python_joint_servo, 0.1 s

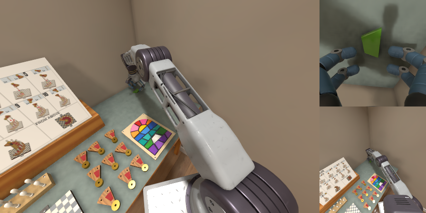R joints -17 66 45 -8 64 -33, 1072 198 820, 13 -10 -99, 60 80 0, 52, tips 19 -34 133, 18 34 133, -18 34 133, -18 -34 133. Torso joints 346. Base. Head -12 44. Camera 313 173 1322, 70 -15 -70, -21 -98 0
arm.servo_j([-0.293, 1.146, 0.791, -0.148, 1.109, -0.572])
arm.gripper.move(0.052)
arm.move_thumb(0.019, -0.034, 0.133)
arm.move_index(0.018, 0.034, 0.133)
arm.move_middle(-0.018, 0.034, 0.133)
arm.move_ring(-0.018, -0.034, 0.133)
torso.move(0.346)
base.move(0.000, 0.000, 0.000)
head.move(-0.209, 0.769)

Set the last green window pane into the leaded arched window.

arm.servo_j([-0.294, 1.145, 0.802, -0.150, 1.097, -0.568])
arm.gripper.move(0.045)
arm.move_thumb(0.019, -0.029, 0.130)
arm.move_index(0.018, 0.029, 0.130)
arm.move_middle(-0.018, 0.029, 0.130)
arm.move_ring(-0.018, -0.029, 0.131)
head.move(-0.207, 0.769)
